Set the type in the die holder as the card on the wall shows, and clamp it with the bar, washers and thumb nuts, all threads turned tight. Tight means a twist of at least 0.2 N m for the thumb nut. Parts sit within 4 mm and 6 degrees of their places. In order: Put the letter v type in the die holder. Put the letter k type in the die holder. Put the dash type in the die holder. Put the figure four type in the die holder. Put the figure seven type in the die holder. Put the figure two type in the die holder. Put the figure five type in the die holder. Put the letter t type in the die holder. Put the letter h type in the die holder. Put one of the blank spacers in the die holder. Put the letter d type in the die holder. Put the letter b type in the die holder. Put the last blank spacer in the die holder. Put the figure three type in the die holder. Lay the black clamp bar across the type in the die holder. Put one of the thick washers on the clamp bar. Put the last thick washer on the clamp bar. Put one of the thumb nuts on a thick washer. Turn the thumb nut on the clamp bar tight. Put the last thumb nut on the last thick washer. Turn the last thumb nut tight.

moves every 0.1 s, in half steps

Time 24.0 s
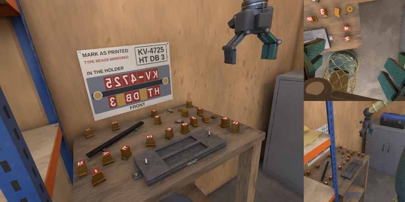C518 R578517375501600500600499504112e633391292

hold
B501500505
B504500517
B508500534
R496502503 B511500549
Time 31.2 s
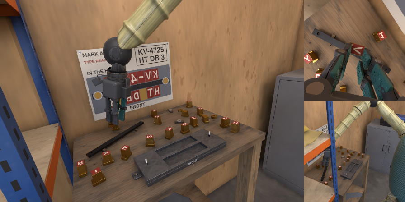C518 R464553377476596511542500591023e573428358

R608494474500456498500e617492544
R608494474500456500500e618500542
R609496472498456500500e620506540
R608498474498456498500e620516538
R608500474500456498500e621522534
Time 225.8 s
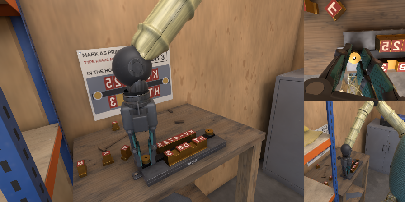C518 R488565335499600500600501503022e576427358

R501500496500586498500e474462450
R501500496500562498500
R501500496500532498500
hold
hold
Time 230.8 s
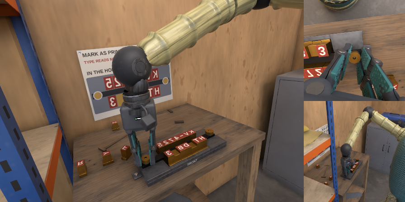C518 R488565335500600500400500504022e590463384

R500500498500606498500
R498500498500604498500e490468485
R498500498500604498500
R498500498500604498500e490468483
R500500498500604500500
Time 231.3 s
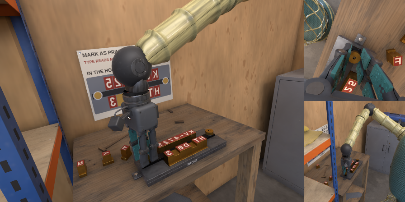C518 R488565335500600500449500586022e587455380

R500500498498604500500e489464478
R498500498498604498500e487464478
R498500498498606498500e483462474
R498500498500606498500e486458472
R498500498500606500500
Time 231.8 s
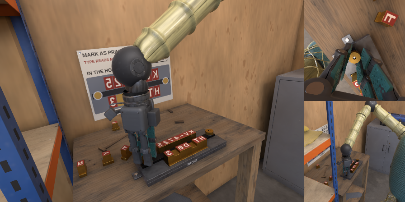C518 R488565335500600500544500590022e584444373

R498500498500608500500e481452461
R498500498500610498500
R498500498500610498500e476450454
R498500498500610498500
R498500498500604500500e471450446
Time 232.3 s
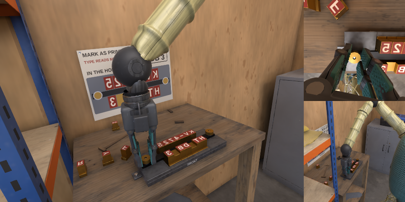C518 R488565335500600500600500508022e577430361

R498500498500588500500
R498500498500566498500e479470461
R498500498500536498500
hold
hold
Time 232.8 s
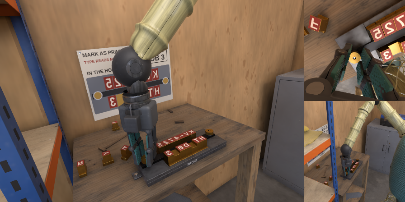C518 R488565335500600500595500468022e573423353

R498500498500484500510
R498500498500462500509
R498500498500430500500e522536545
R500500500500404500500
R502500502500392502500e530556560
